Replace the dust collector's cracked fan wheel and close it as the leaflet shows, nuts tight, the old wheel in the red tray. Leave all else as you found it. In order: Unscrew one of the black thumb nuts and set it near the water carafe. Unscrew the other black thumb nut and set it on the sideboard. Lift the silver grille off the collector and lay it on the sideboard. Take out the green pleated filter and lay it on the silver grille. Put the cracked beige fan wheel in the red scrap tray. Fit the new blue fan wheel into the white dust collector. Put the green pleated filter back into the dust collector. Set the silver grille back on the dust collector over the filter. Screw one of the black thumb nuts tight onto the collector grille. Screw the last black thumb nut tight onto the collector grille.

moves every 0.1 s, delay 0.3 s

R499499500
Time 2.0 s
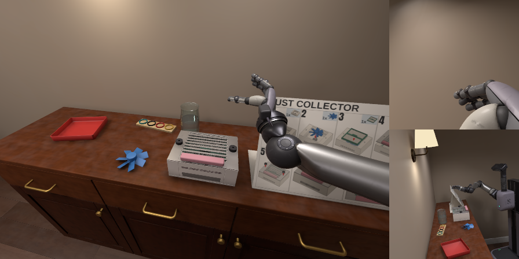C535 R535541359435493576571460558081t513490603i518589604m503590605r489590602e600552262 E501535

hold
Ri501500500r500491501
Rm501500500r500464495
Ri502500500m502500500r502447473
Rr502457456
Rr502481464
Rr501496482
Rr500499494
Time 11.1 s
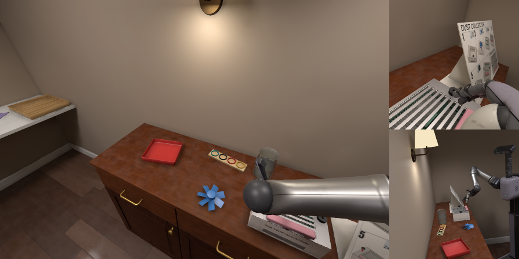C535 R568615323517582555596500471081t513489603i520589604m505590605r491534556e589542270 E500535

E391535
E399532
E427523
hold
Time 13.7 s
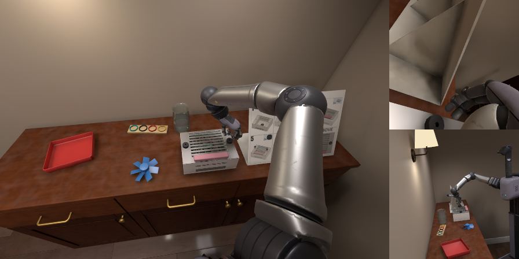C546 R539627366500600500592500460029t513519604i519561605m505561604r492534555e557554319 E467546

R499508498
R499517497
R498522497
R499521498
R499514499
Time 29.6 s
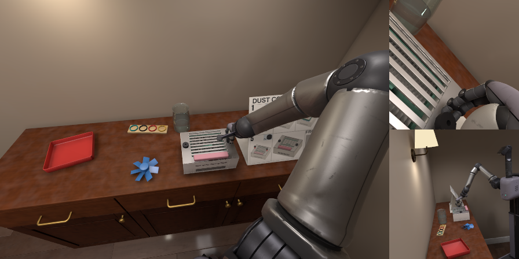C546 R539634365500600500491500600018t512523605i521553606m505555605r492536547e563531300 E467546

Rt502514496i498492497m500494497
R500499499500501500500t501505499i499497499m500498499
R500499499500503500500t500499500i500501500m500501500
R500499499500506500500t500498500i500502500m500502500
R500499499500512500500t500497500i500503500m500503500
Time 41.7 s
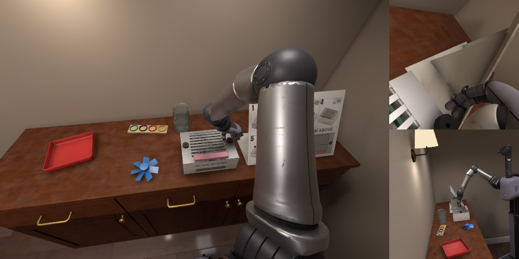C546 R540633366500600501600500503034t513516605i520563606m505563605r491533555e537538316 E467546

R499499499499567501500e520538515
R500499499500563501500e532537511
R501499499500545501500
R502499498500523500500
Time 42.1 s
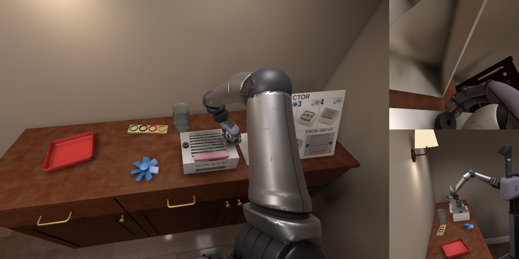C546 R540634365501600501570500429034t513516605i520563606m505563605r491533556e538550322 E467546

hold
hold
hold
Rt500505500i500495500m500496500
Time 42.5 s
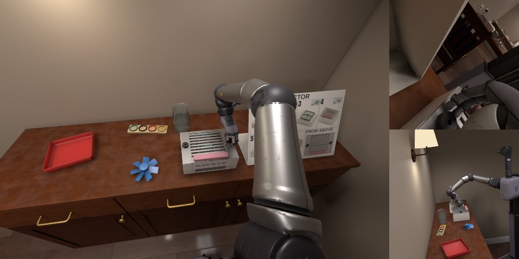C546 R539634365500600500528500404034t513516605i520563606m505563605r491533556e545556323 E467546

R500499499500499500500i500494500m500495500
R499499499t500505500i500494500m500495500
Rt500505500i500494500m500495500
R499499499500499500500t500504500i500494500m500495500
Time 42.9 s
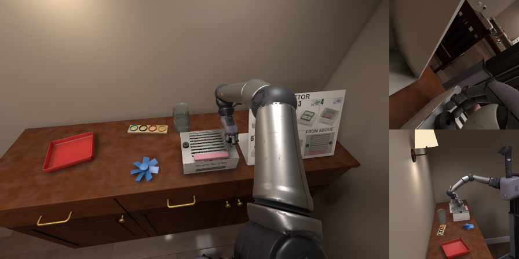C546 R540633365500600500527500404033t513517605i520562606m505562605r491533556e545556323 E467546

Rt499500500i500498500m500495500
R499499499500499500500t500505499i499496499m500498499
R499499499500495500500t501513497i498494498m500496498r500500498
R499499500500476500500t501516495i498492497m500495497
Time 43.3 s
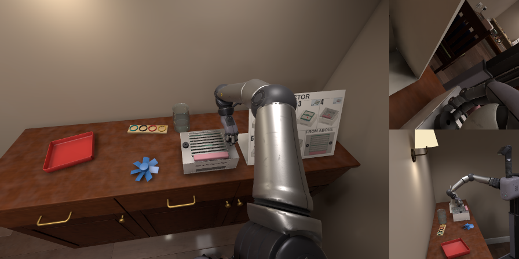C546 R540633365500600500528500404021t513522605i521555606m505556605r491533556e545556323 E467546

R499499499500454500500m500494497r500500497
R499499499500438500500t500515495i499490497m500492497
R499498499500432500500r500500498
R500498499500430500500t500517495i499489497r500500498
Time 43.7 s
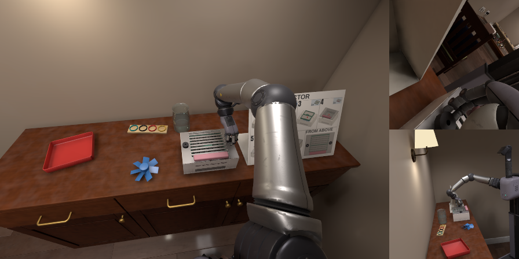C546 R539633365500600500543500410019t514524604i520555606m505555605r491533554e544554322 E467546

R500498499501430500500r500500498
R500498499501431500500m499492497r500500498
R499499499500431500500i498491497r500501498e521475478
R499499499500431499500
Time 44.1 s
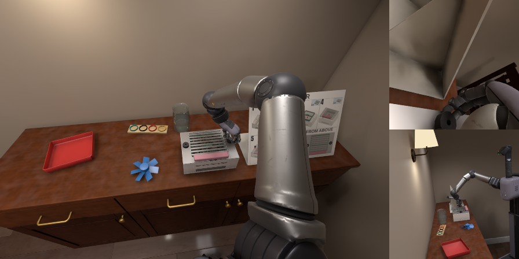C546 R540633365500600500591500459019t513523604i520554605m506555605r491533551e545546319 E467546

R499498499500431499500
R499498499500431500500r500501498
R499499500501431500500e518481475
R499498499501431500500e507481478
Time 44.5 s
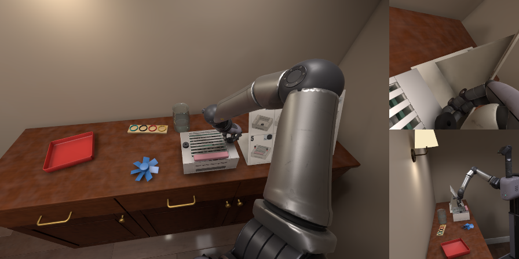C546 R540633365500600500591500541018t513523604i520553605m505554605r491534549e552537312 E467546

R500498498500434499500
R500499498499454499500
hold
R500499499500493500500
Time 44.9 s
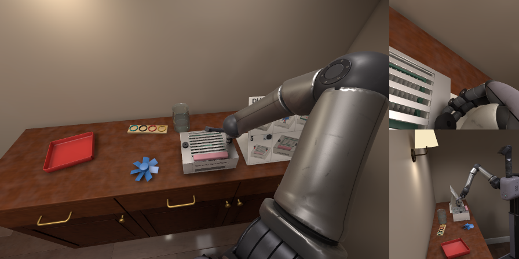C546 R539634366500600501530499595018t513523604i520553605m505554605r491535547e559531304 E467546

hold
hold
R500499499501502500500t500513496i499493498m500494498r500501500
R500499499500503500500t500505499i500498499m500498499
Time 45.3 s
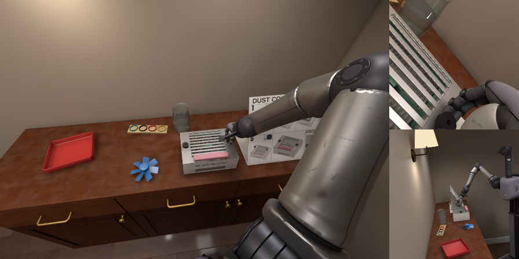C546 R539633365500600500489500599018t513523604i520554605m505555605r491535547e563531300 E467546

R500499499500506500500t500499500i500501500m500501500r500499500
R500499499500512500500t500498500i500502500m500502500r500499500
R499499500500530500500t500497500i500503500m500503500
R500499500500549500500t500496500i500504500m500504500
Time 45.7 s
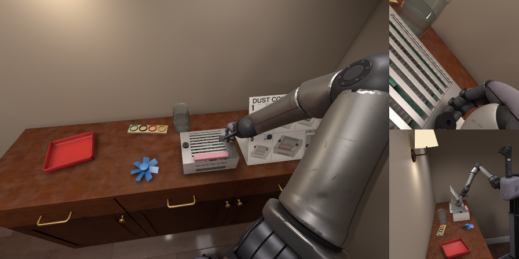C546 R539633365500600500490500600019t513523604i520554605m505555605r491536547e564531300 E467546

R499499500500562500500t500495500i499507500m500505500r500499504e447494519
R499499500501566499500i500505500
R498500499500567500500r500499506
R499500498500568500500m501501500r500500505
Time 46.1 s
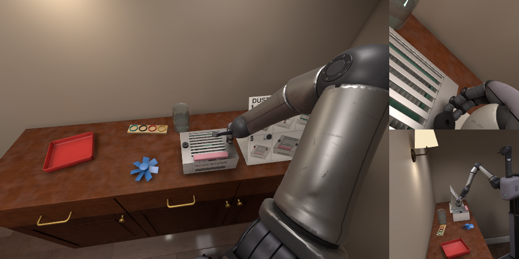C546 R540633365499600500530500595028t513519605i520559606m505560605r491535547e550528305 E467546

R499500497499568501500
R499500497499568500500
R498500498499568500500
R498500498500567500500
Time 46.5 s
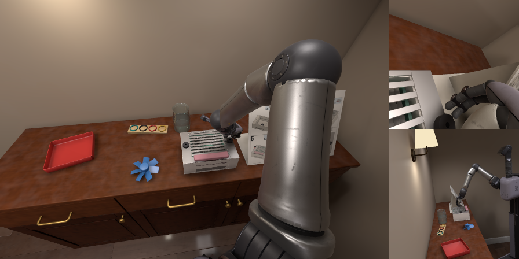C546 R540633366500600501590499543034t513516605i520563606m505563605r491534554e539533312 E467546

R499499498500567501500
R499499498500567501500
R499499499500567501500e519537515
R499499499500564500500e530537511
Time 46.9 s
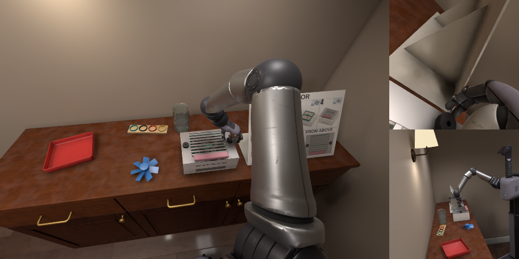C546 R540633365500600501593500463034t513516605i520563606m506563605r491534555e537544319 E467546

R501499499499545500500
R502499498499523500500
hold
hold
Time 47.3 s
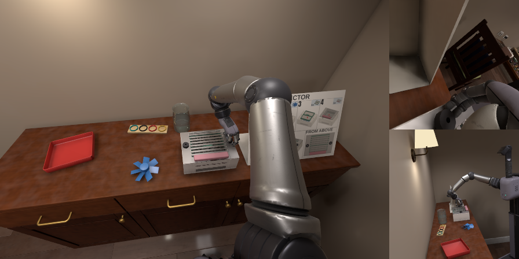C546 R539634365500600501539500408034t513516605i520563606m506563605r491534555e544556323 E467546

hold
Rt500505500i500495500m500496500
R500499499501499500500i500494500m500495500
Rt499505500i500494500m500495500
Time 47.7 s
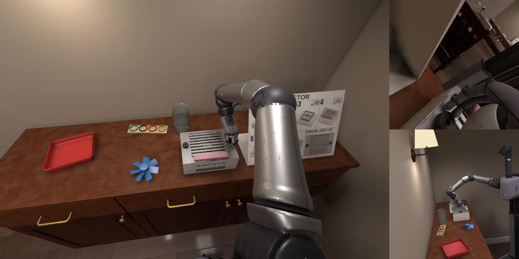C546 R540634365500600500527500404034t513516605i520563606m506563605r491534555e545556323 E467546

Rt499504500i500494500m500495500
R499499499500499500500t500504500i500494500m500495500
Rt500499500i500496500m500495500
R499499499500499500500t500504499i499497499m500499499
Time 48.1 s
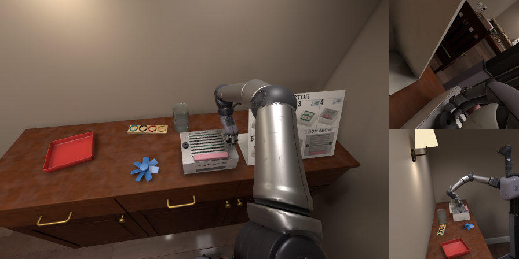C546 R539634365500600500528500404025t513520605i520557606m506558605r491534555e545556323 E467546

R499499499500495500500t501511497i499494498m499496498r500500499
R499499500500476500500t501518495i498492497m499494497r500500497
R500499499500454500500t501518494i498491497m500493497
R500499499501438500500i498490497m500493497
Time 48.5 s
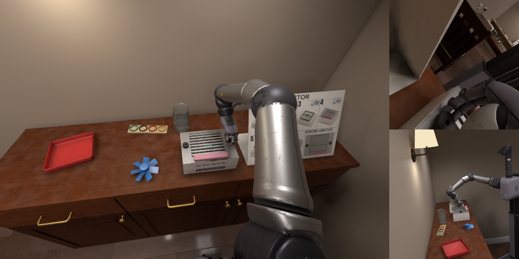C546 R539634365500600500529500404022t513521605i520555606m506555605r491534555e545556323 E467546

R500499499500432499500t501514496i499490497m500494498r500500498
R500498499500430499500t501515496i499489497m500493498r500500498
R500498500500430499500t501516496r500500498
R500498500500431500500t501517495r500501498
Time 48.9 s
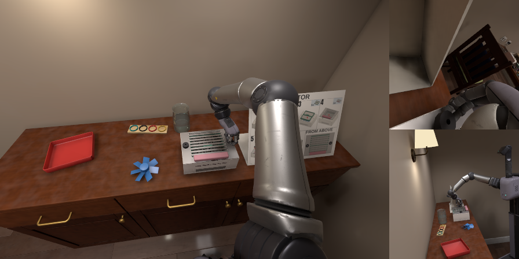C546 R540634365500600500574501433019t513523604i520555606m505554605r491534552e545549321 E467546

R499499500500431500500r500501498
R499499500500431500500e528479475
R499499500500431500500r500501498
R499499500500431500500
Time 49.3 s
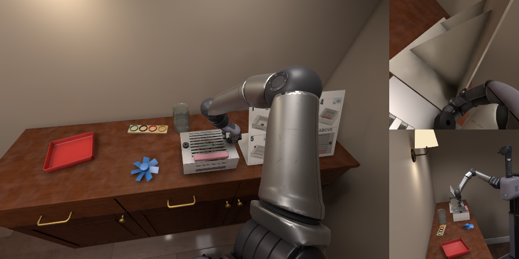C546 R540634365500600500599500511019t512522604i520554606m505554605r491535549e551540314 E467546

R498499500501431500500e516480474
R498499500501431500500e504479478
R498498499500434499500
R499499499499454499500
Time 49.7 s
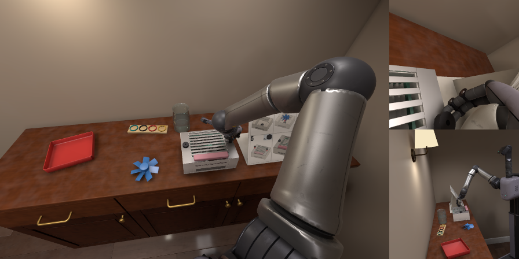C546 R540633365500600500558500581019t512522604i520554606m505554605r491536547e561534305 E467546

R499499499500476500500
R499499498500493500500
Rt502513497i499493498m500496498
hold
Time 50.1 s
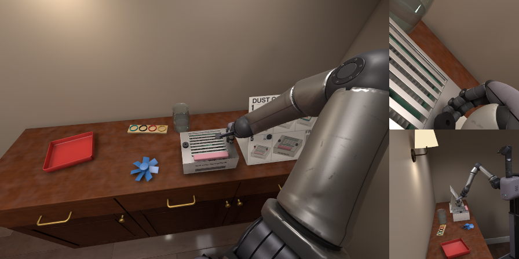C546 R539633365500600500495500600019t512522604i520554606m505554605r491536547e562531301 E467546

Rt501510498i499494499m500496499
R499499499500501500500t500503499i500498499m500498499
R498499499500503500500t500499500i500500499m500501500
R498499499500506500500t500498500i500501500m500502500
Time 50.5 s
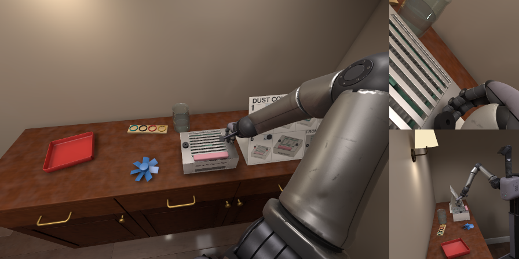C546 R539633365500600500489500599020t512523604i520555606m505554605r491536547e563531300 E467546

R499499499500512500500t500497500i500503500m500503500
R499499500500529500500t500496500i500504500m500504500
R500499500500548500500t500495500i500507500m500507500r500499504e461493515
R499499501500562500500t500497500i499505500m500505500
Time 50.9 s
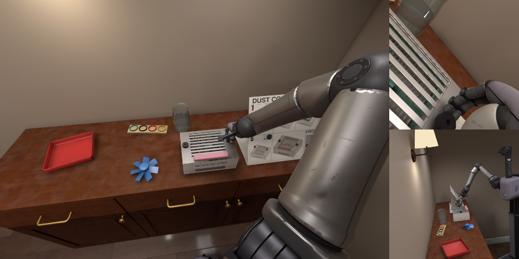C546 R539633365500600500496500600024t512520605i520557606m505557605r491536547e562530301 E467546

R499499500500567500500r500499505e454502520
R499500499500568500500t501500500r500499504
R499500497500568500500r500499504
R499500497500568500500
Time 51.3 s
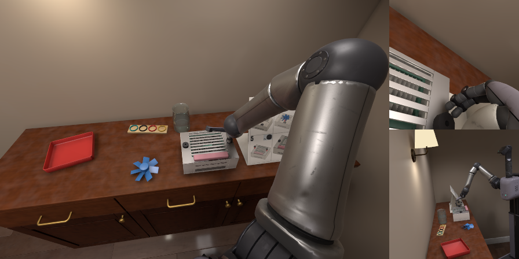C546 R540633366500600500549500587034t512516605i520563606m505563605r491535551e552529305 E467546

R498500498499567500500
R498500498499567500500
R499500498499568501500
R499500498500568501500
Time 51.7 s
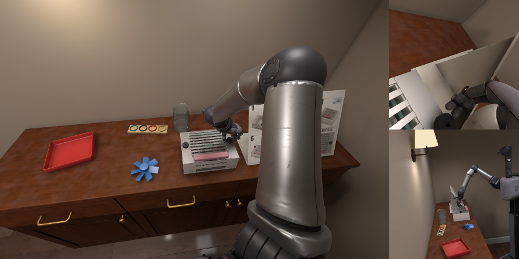C546 R540633365500600501597500523034t513516604i519563606m505563605r491534555e540533312 E467546

R499499498500567501500
R499499499500567500500e516536514
R500499499500563500500e526535511
R501499499500545500500
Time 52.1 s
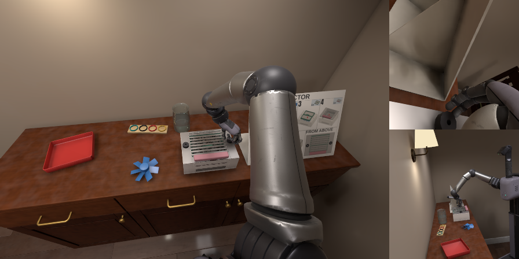C546 R539633365500600501577501436034t513516604i519563606m505563605r491534555e538547320 E467546

hold
R500499498500507500500
hold
hold
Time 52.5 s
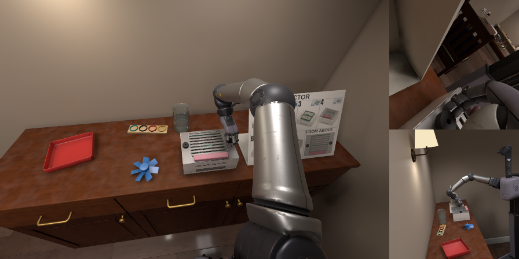C546 R539633365500600500528500404034t513516604i519563606m505563605r491534555e544556323 E467546

R500499499500499500500t500504500i500495500m500496500
Rt500505500i500494500m500495500
Rt500505500i500494500m500495500
R499499499500499500500t500504500i500494500m500495500
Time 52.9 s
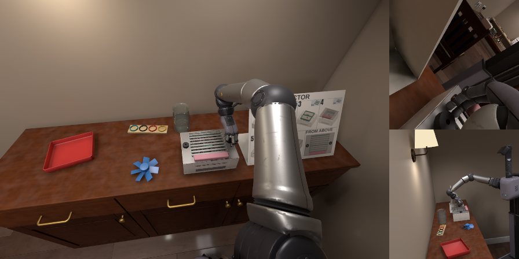C546 R540633365500600500527500404033t513517605i519562606m505562605r491534555e545556323 E467546

Rt500504500i500494500m500495500
R499499499500499500500t500499500i500499500m500495500
R499499499500499500500t500503499i500496499m500498499
R499499499500495500500t500510498i499493498m500496498r500500499
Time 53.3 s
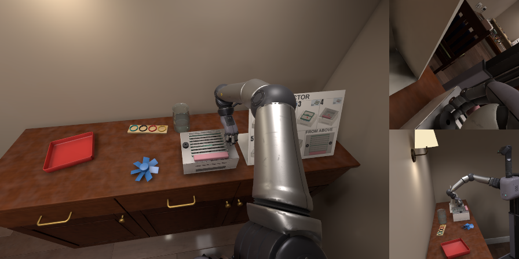C546 R540633365500600500528500404022t513521605i520556606m505557605r491534555e545556323 E467546

R499499500500476500500t501516496i499490497m500494497r500500497
R499499499501454500500t501512497i499492498m500495498
R500499499501438500500
R500499499500432500500t501512496i499491497m499495498r500500498
R500499500500430500500t501514496i499490497m499494498r500500498
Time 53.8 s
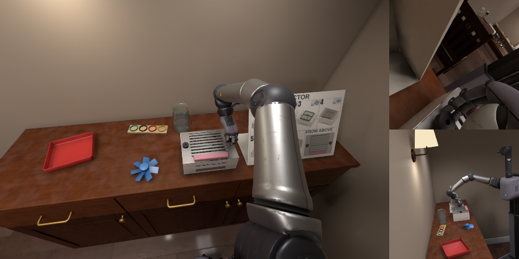C546 R539633365500600500536500407020t513523604i520555606m506555605r491534554e544555323 E467546

R500499500500430500500t501516495i498489496m500493497r500500498
R499499500500430500500i498490497r500501498e516472479
R499499499500431499500t502516495r500501498
R499498500500431499500r500501498
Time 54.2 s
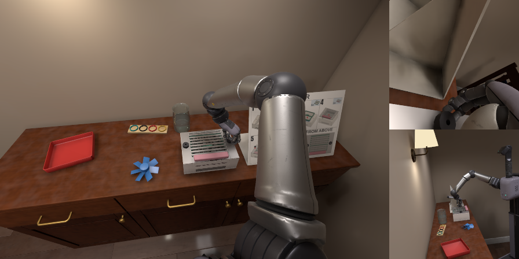C546 R540633365500600500595500470019t512523604i520555606m505554605r491534551e546544318 E467546

R499498500500431500500
R499499500500431500500
R498499500501431500500t503517495m499494498r500501499e517481475
R498498500501431500500e506481479
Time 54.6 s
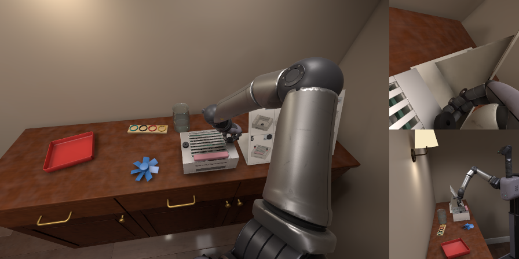C546 R540633365500600500591500542019t512523604i520554606m506554605r491535549e551537312 E467546

R498498499500435500500
R499499498500454499500
R499499498500476500500
hold
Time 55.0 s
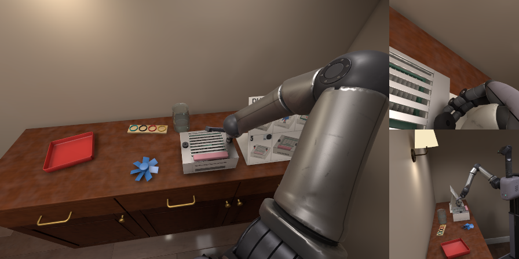C546 R539633366500600501520500598019t513522604i520554606m505554605r491536547e560530302 E467546

hold
hold
R499499499500502500500t501512497i499492498m500496499
R499499499500503500500t500504499i500497499m500499499
